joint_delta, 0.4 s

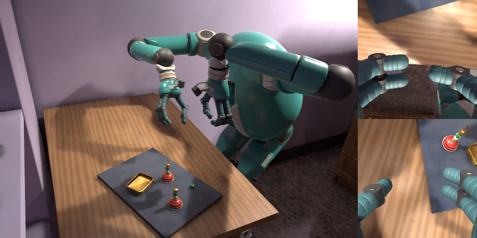R joints 108 43 -63 112 82 -63 81, 444 121 136, 10 59 -80, 96 15 23, 60, tips 0 -39 146, 12 38 146, -12 38 146. L joints 124 97 -72 122 -66 98 -37, 404 288 210, 0 0 -100, -5 -100 0, 21, tips 0 21 129, 12 -17 131, -12 -17 131. Torso joints 369. Base. Camera 902 924 663, -44 -75 -49, -87 49 4

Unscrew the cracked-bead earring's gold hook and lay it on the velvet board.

R481461478510342536739501t500500500i500501500m500501500 L491455459449460466468497t500497501i500500500m500500500
